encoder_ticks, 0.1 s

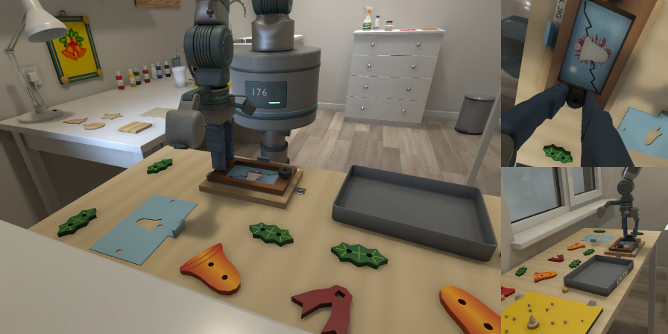R joints 2 54 100 -1 26 93, 582 -16 45, 0 -1 -100, 100 -8 0, 28. Torso joints 251. Base. Camera 1124 212 340, -85 -24 -47, -26 97 -3
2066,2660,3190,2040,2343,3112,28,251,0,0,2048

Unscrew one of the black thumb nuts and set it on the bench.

2057,2660,3190,2044,2346,2786,25,251,0,0,2048
